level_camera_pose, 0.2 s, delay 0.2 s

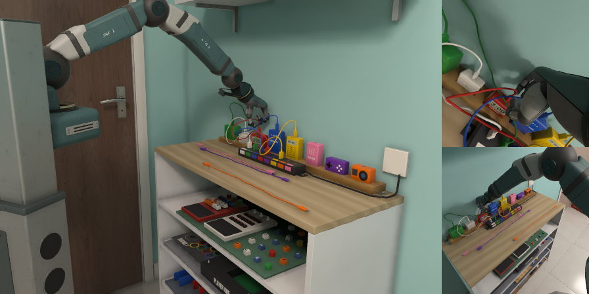R 146 271 1427, 11 99 7, 82 -13 56, 5, tips 18 32 106, 18 61 107, 7 44 74. Base. Camera 376, 0 24 97, 100 -1 0
R536568607511599507582487556005t500500500i500500500m500500500 B500500500

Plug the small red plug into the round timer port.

R538562603511599506582487555005i500500501m499500500
